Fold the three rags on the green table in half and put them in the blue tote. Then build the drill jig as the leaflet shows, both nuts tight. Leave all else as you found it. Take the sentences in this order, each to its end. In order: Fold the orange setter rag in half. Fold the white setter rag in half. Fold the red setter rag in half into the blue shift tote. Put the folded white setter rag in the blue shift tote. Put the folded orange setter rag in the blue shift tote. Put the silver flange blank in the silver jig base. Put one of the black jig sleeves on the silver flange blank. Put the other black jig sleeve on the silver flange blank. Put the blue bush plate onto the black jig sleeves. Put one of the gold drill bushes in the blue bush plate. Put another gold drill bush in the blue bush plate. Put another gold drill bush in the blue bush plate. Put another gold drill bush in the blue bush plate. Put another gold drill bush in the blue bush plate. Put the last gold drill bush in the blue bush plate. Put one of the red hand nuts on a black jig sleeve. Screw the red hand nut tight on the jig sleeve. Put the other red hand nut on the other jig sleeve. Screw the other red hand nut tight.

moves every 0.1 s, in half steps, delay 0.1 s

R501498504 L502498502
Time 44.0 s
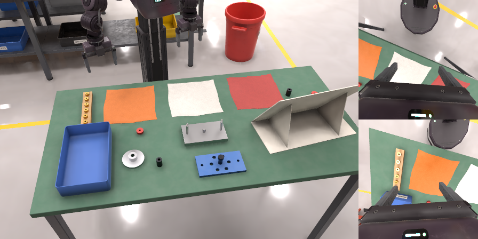C546 R412700526500600500589500545110e372609586 L510705582500600500589500545110e541587637

B500497497
L501500504 B500489490
B501479480
B501469471
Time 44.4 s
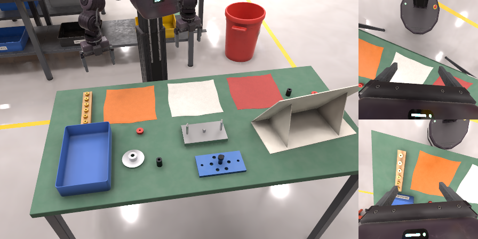C546 R407699526499600500590501543110e369609586 L507705580499600500590501543110e539587635

B500460463
B500453457
B500450454
B500450453
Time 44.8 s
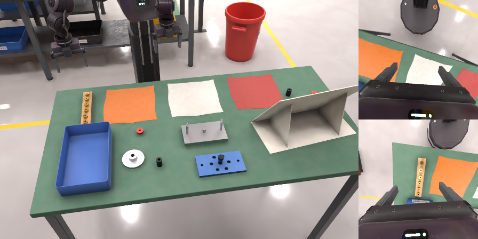C546 R374700525500600500595500532110e346609590 L478705567500600500595500532110e521587619

R503496505 B499451453
B499454457
B500460463
B501468469
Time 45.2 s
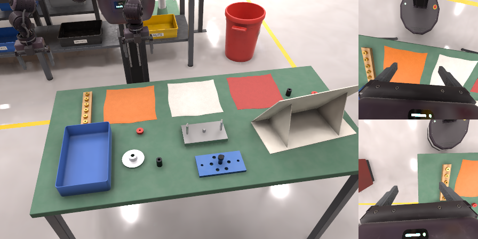C546 R336700530500600500598500519110e317609598 L445705557500600500598500519110e494587603

B501477477
B500487488
hold
L507498504
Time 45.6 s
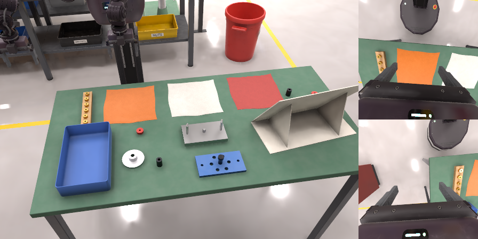C546 R320700534500600500599500513110e303609604 L431705554500600500599500513110e481587596

hold
hold
hold
hold
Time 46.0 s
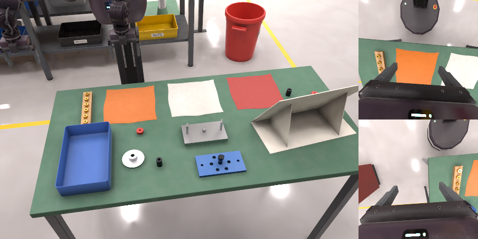C546 R322699534500600500599500513110e303609604 L433705555500600500599500513110e480587596

hold
hold
hold
hold
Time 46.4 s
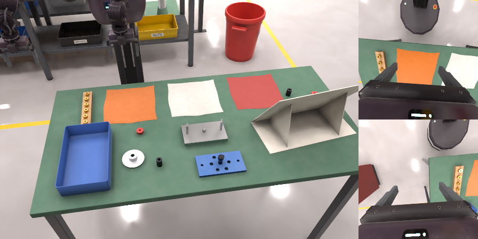C546 R321700534500600500599500513110e303609604 L432705555500600500599500513110e480587596

hold
L500500502500498500500
L500500500500492500500
L500500498500488502500
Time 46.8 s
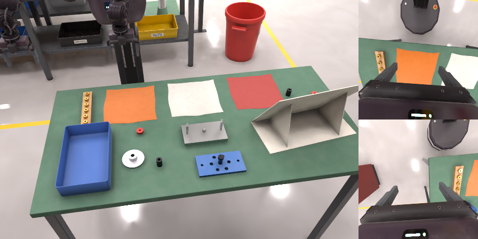C546 R321700534500600500599500513110e303609604 L432705555500600500599500515110e480587596

L500500498500484502500
L501500496498476502500
L499500494498470502500
L498500491500468502500
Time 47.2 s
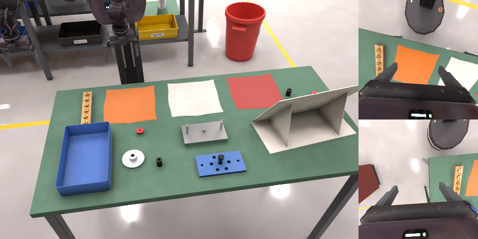C546 R321700534500600500599500513110e303609604 L432705553499600499595501530110e481588595

L498500489499462504500
L498502489499456504500e505510487
L500504488499452504500e503510486
L501504486499448504500
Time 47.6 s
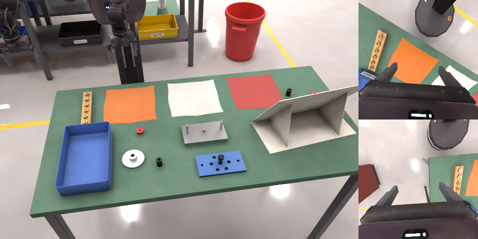C546 R321700534500600500599500513110e303609604 L431706550497600499582503558110e483590592

L501502486499444504500
L501504484501440504500
L503506484501436506500e510520482
L504506482501432506500e511518484
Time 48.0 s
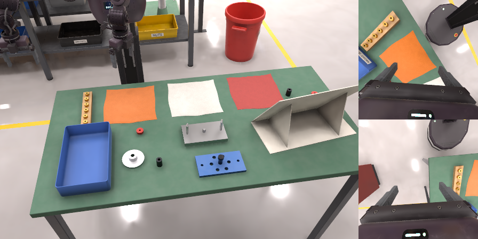C546 R321700534500600500599500513110e303609604 L431707546495600497548505587110e486593589

L504506482503428505500e512520480
L506506481503426505500e512524480
L508508479503424505500e514524480
L510510480503420505500e514524480
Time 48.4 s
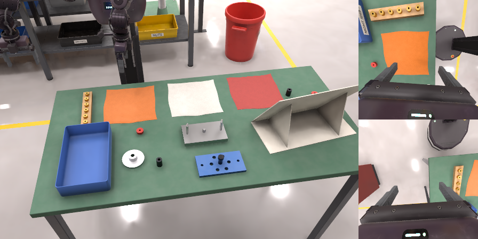C546 R321700534500600500599500513110e303609604 L432708542493600496494504600110e489598585

L512510482503420507500e516524481
L514512482505418507500e516526481
L516512481505416505500e514528480
L518514483505416503500e514530482
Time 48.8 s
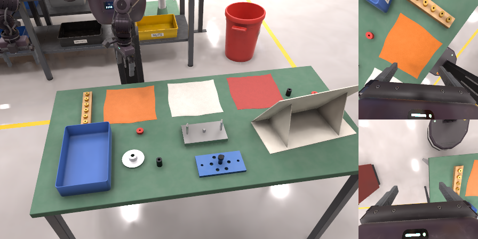C546 R321700534500600500599500513110e303609604 L434711537491599494437499577110e494603582

L520516484505416505500e513530484
L520516484507416506500e513528484
L521516486507416504500e513530484
L525518487505418503500e513530486
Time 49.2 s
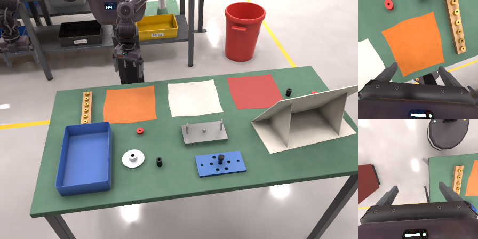C546 R321700534500600500599500513110e303609604 L438715533492599494403493523110e497609578

L525518489505420503500e513528488
L525518489506420501500e511528488
L526518493506424501500e511530488
L526518493506426501500e510528490
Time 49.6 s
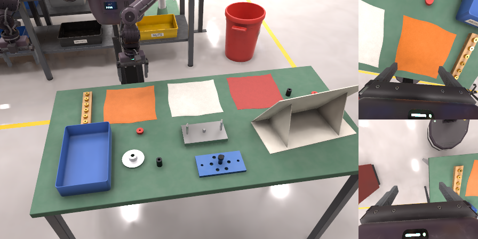C546 R321700534500600500599500513110e303609604 L444719530494600495408492462110e501615576

L528518493506428501500e510528490
L527520495506432499500e510524492
L525518497504436499500e508524491
L525516499504440499500e507522493
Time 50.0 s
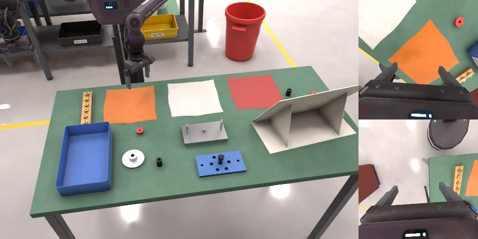C546 R321700534500600500599500513110e303609604 L449724528496600496441495420110e504621574

L524516501504446499500
L524516503504450499500
L520514500502454498500
L520512502502458498500
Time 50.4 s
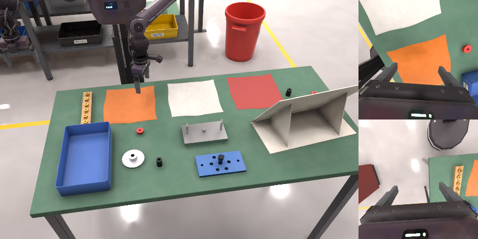C546 R321700534500600500599500513110e303609604 L454727528498600498478498402110e507625574

L516510503502464498500
L516508503502470498500
L514508503500476498500e496504497
L510506502500480498500
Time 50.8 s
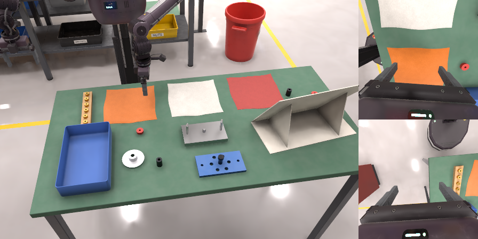C546 R321700534500600500599500513110e303609604 L458730527499600500505500400110e509629573

L507502504500486498500
L505500503500492500500
hold
hold
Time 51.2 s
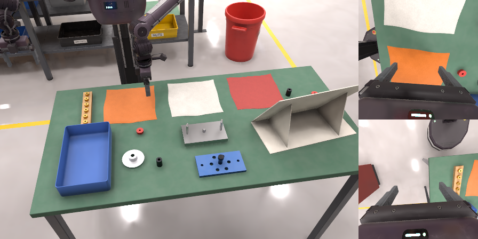C546 R321700534500600500599500513110e303609604 L459731528500600500514500401110e509629573

hold
hold
hold
L501498504
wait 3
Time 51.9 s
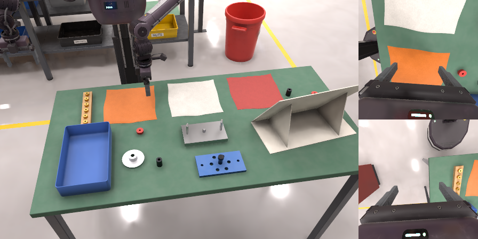C546 R321700534500600500599500513110e303609604 L459731528500600500514500401110e509629574

hold
R499500504498500498500
R495504505499502496500
R492506509499504494500
R492510509498504491500
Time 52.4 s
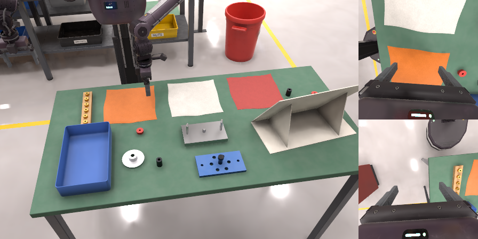C546 R320701534502600500599498512110e302610605 L459731528500600500514500401110e509629574

R492514511496504489500
R494520511497504487500
R496526509497504485500
R502530511497504483500e475550511
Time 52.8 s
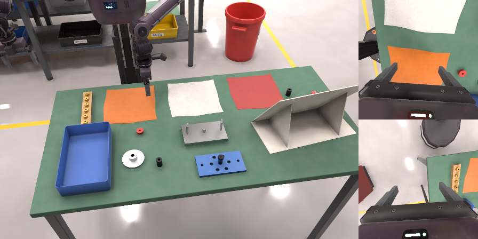C546 R318705536512599498599489510110e298615609 L459730528500600500514500401110e509629574

R510536510498502481500e473558511
R521542508496500479500e478560508
R534548505497498477500e479570504
R549550502497494477500e480578496
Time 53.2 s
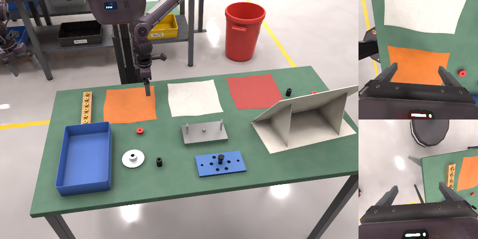C546 R321714537527596495596473509110e293627612 L459731528500600500514500401110e509629574

R564552499497490475500e484582489
R579550494495486474500e492586478
R594548491495482474500
R609540488495478476500e506584458
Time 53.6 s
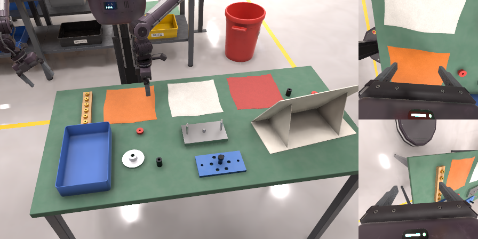C546 R336726535546589496588456518110e290643610 L459731528500600500514500401110e509629574

R620536490494474478500e516580444
R629524488492468480500e524566431
R634520493491464482500e533560427 L504500503
R636510493489462485500e541546419
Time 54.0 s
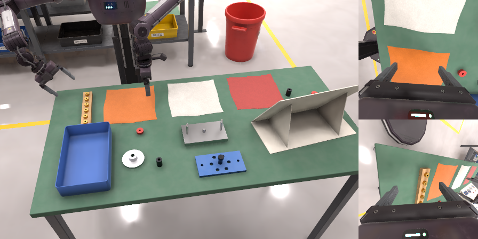C546 R363733532560580505573443539110e293660599 L459731528500600500514500401110e509629574

R633506501487460491500e548530414
R626500503487458495500e555516411
R617496508486456499500e561502410
R604496511483454505500e564488417
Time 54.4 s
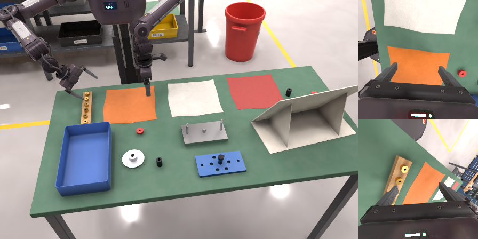C546 R392735532561577517553444564110e303667581 L459731528500600500514500401110e509629574

R589496512480454508500e567474422
R575496511480456510500e570464427
R560498508479460514500e571456435
R542500503478462518500e571448443
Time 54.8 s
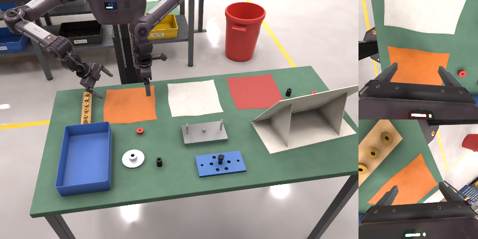C546 R410734534548584525529458586110e317662564 L459731528500600500514500401110e509629574

R527500497478464520500e569440451
R516498491478466520500e565444462
R507496485477468522500e563444470
R498496481479472522500e560440478
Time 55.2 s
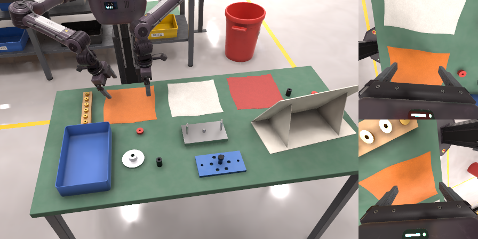C546 R416734533529594520509476597110e332649554 L459731528500600500514500401110e509629574

R490492478480478520500e552444486
R487490475481480521500e549452490
R484490476484484519500e546460493
R486490477485486515500e537464497
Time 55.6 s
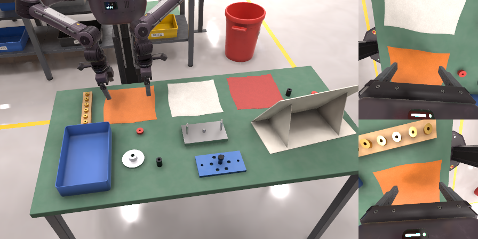C546 R414733527511599509494491599110e343637551 L459731528500600500514500401110e509629574

R486490479487488514500e535470499
R487490483492492511500e527478499
R492492490494496507500e518486500
R495494497495498503500
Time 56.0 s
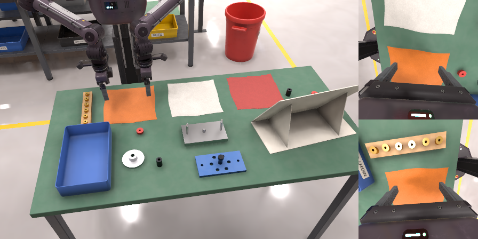C546 R411731522501600502487499599110e349630551 L459731528500600500514500401110e509629574

R498498502498498502500
hold
hold
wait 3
R497498504
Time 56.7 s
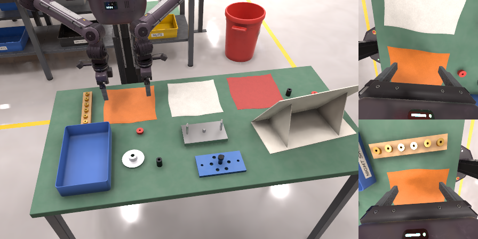C546 R411731522500600500486500599110e350629551 L459731528500600500514500401110e509629574

hold
hold
hold
R499506504500500500489 L500508502500500500489
R499516504500500500471 L500518502500500500471
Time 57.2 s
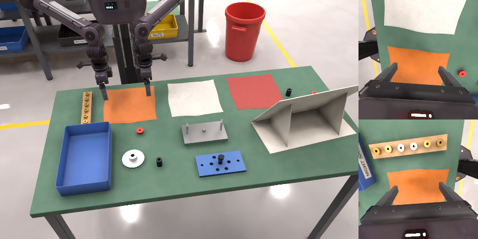C546 R411731522500600500486500599110e350629551 L459731528500600500514500401110e509629574

R500530502 L500528502
R502540502500500500460 L500538502500500500460
R502548502500500500468 L500550502500500500460
R500556502498500500477 L499556504500500500460
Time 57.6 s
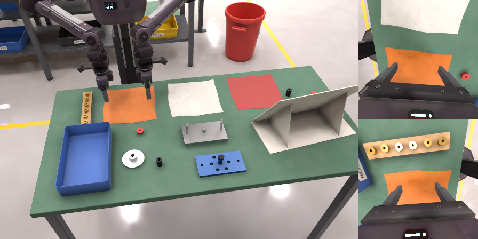C546 R411737522500600500486500599080e351633550 L459737528500600500514500401102e508633572

R500552502 L499552504498500500469
R500542502e520522494 L498542502
R499530504 L500530502
R499520504 L501522504500500500500
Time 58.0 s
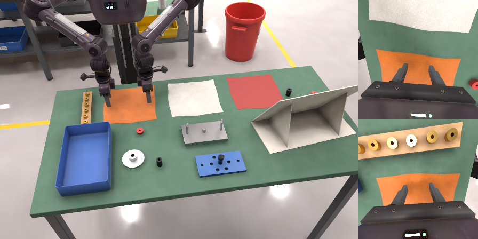C546 R411748522500600500486500599057e353639549 L459748528500600500514500401056e507640570

R500510502500500500500
L500502502
hold
hold
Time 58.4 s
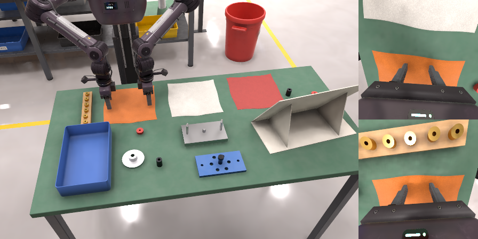C546 R411751522500600500486500599057e354640548 L459751528500600500514500401056e506641570

hold
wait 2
L498498502e489496496
hold
hold
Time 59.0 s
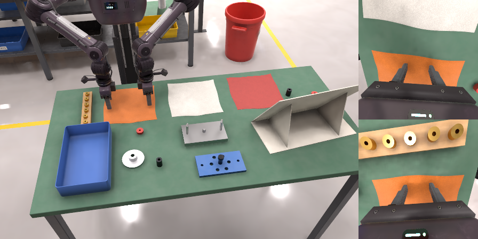C546 R411751522500600500486500599057e354640548 L459751528500600500514500401056e506641569

hold
hold
R500500502 L500502502
R500502502 L500504502
L500506502
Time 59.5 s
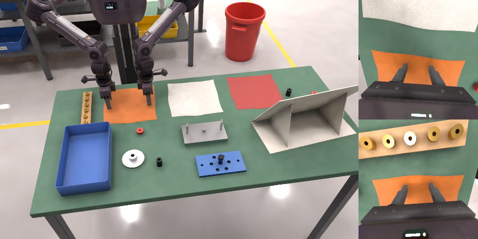C546 R411752522500600500486500599057e354640548 L459752528500600500514500401056e505641569

R499502504 L500506502
R499502504 L502506502
R500502502 L502504502
R500502502 L500504502
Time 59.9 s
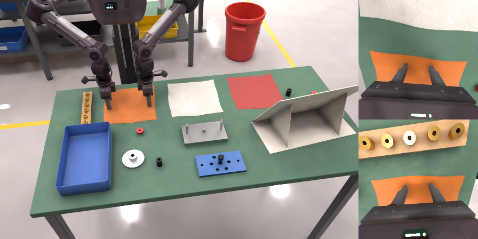C546 R411752522500600500486500599057e354641548 L459754528500600500514500401056e505642569

L500504502
R500502502 L500506502
hold
hold
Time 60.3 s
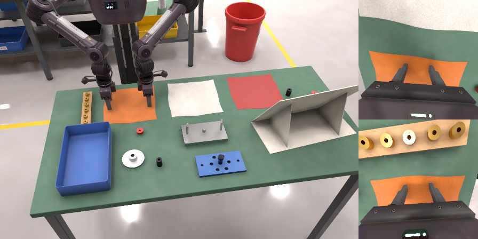C546 R411753522500600500486500599057e355641548 L459754528500600500514500401056e505642569

hold
R500500502
R500502502 L500504502
hold
R500502500
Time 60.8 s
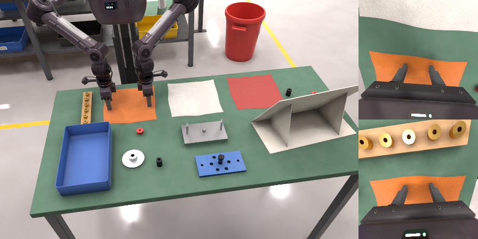C546 R411753522500600500486500599057e355642548 L459754528500600500514500401056e505642569

hold
R500502502
R498502502500500500497
R498502502500500500508
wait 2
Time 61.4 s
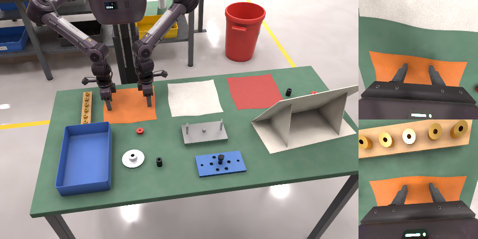C546 R411754522500600500486500599057e355642548 L459754528500600500514500401056e505642569

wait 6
R500502502500500500490 L500504502500500500490
R500504502500500500490 L500504502500500500490
R500504502500500500490 L500504502500500500490
hold
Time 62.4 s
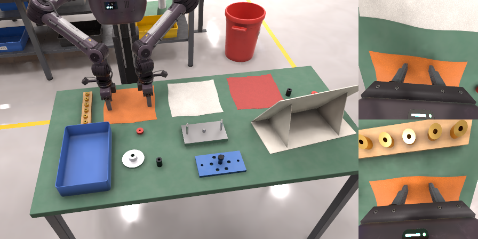C546 R411754522500600500486500599049e355642548 L459754528500600500514500401056e505642569

R498502502
hold
R498504502500500500490 L499504504500500500490
R498504502500500500490 L499504504500500500490
R498504502500500500490 L499504504500500500490
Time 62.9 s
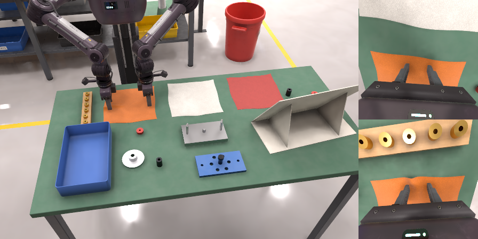C546 R411754522500600500486500599046e355642548 L459754528500600500514500401047e505642569

hold
R500502502 L500506502
hold
R498504502
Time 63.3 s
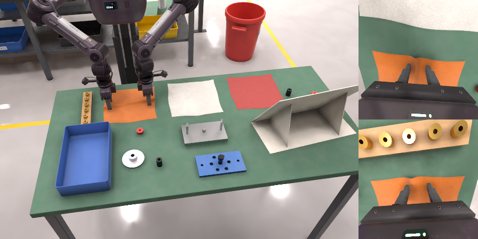C546 R411754522500600500486500599046e355642548 L459754528500600500514500401038e505642569

hold
R498504502500500500503 L500504502
hold
R498504502500500500490 L500506502500500500490
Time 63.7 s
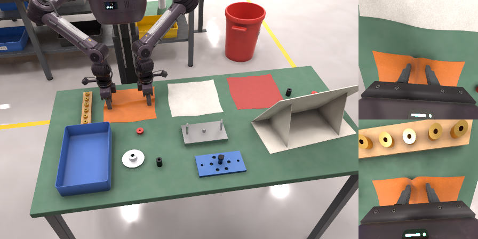C546 R411754522500600500486500599040e355642548 L459754528500600500514500401038e505642569

R500504502500500500490 L500506502500500500490
R500504502500500500490 L500504502500500500490
hold
L500506502
hold
R497502504500500500490 L501506504500500500490
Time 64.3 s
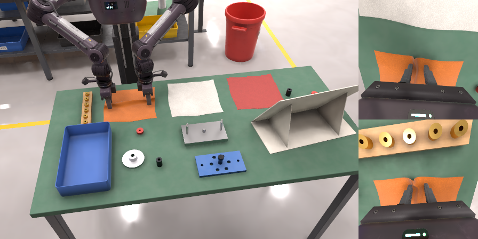C546 R411754522500600500486500599030e355642548 L459754528500600500514500401029e505642569

R497502504500500500490 L501506504500500500490
R498504502500500500490
R498504502500500500497
R500504502500500500503 L502506502500500500505
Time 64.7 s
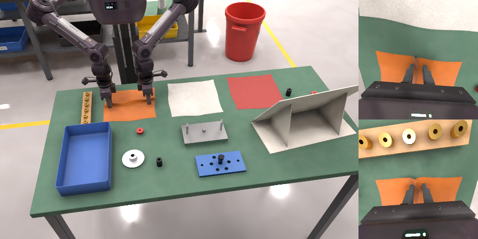C546 R411754522500600500486500599021e355642548 L459754528500600500514500401021e505642569

L502506502500500500503
R500504502500500500490 L502506502500500500492
R500504502500500500490
R498504502500500500490 L502506502500500500490
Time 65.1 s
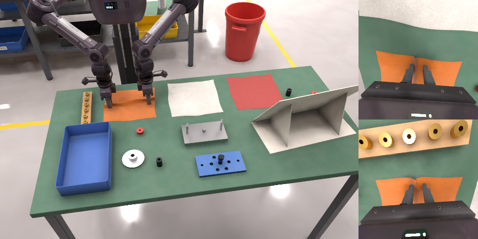C546 R411754522500600500486500599023e355642548 L459754528500600500514500401018e505642569

R498504502500500500490
R500500502 L500500502
hold
R500500502 L500500500500500500503
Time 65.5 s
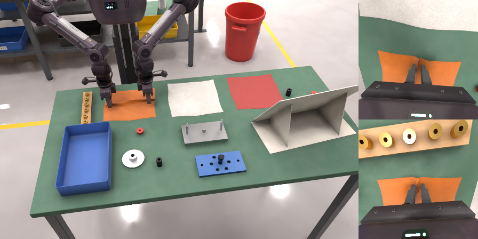C546 R411754522500600500486500599014e355642548 L458754528500600500514500401014e505642569

hold
hold
hold
R500500502500500500503
R500500502500500500493 L500500502500500500492
